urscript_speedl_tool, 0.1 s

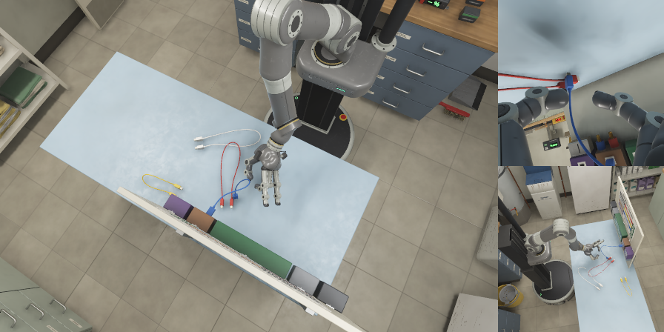R -48 1091 279, -46 64 -61, 54 -34 -77, 29, tips 0 -28 158, 30 125 157, 0 25 160, -30 123 159. Base. Camera 1162, -6 95 31, 100 6 0

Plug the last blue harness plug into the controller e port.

speedl(in_tool([-0.006, -0.079, 0.014, 0.08, -0.01, -0.35]), a=5)
rq_move(206)
set_thumb([0.000, 0.000, 0.000])
set_index([0.000, 0.000, 0.000])
set_middle([0.000, 0.000, 0.000])
set_ring([0.000, 0.000, 0.000])
set_base([0.000, 0.000, 0.00])
